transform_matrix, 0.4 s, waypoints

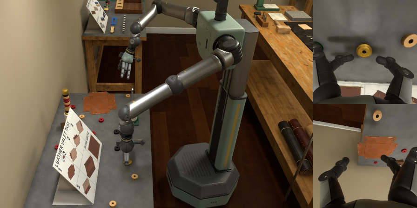R 592 -281 184, 41 4 -91, -9 100 0, 79, tips 0 -49 145, 23 102 130, 0 47 147, -23 103 129. L 646 396 32, -1 -2 -100, 19 98 -2, 50, tips 0 35 130, 23 -102 130, 0 -33 132, -23 -102 130. Base. Camera 799 1618 1291, -19 -79 -59, -98 21 4
right matrix: -0.906 -0.092 0.414 0.592 -0.084 0.996 0.037 -0.281 -0.415 -0.001 -0.910 0.184; gripper: 0.079; thumb: 0.000 -0.049 0.145; index: 0.023 0.102 0.130; middle: 0.000 0.047 0.147; ring: -0.023 0.103 0.129
left matrix: -0.982 0.187 -0.011 0.646 0.187 0.982 -0.018 0.396 0.007 -0.019 -1.000 0.032; gripper: 0.050; thumb: 0.000 0.035 0.130; index: 0.023 -0.102 0.130; middle: 0.000 -0.033 0.132; ring: -0.023 -0.102 0.130
base: 0.000 0.000 0.000

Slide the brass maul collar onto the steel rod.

right matrix: -0.906 -0.092 0.414 0.591 -0.084 0.996 0.036 -0.281 -0.415 -0.002 -0.910 0.184; gripper: 0.080; middle: 0.000 0.048 0.147; ring: -0.023 0.102 0.129
left matrix: -0.982 0.187 -0.013 0.644 0.188 0.982 -0.018 0.393 0.009 -0.020 -1.000 -0.005; index: 0.023 -0.103 0.129; middle: 0.000 -0.032 0.132; ring: -0.023 -0.103 0.129
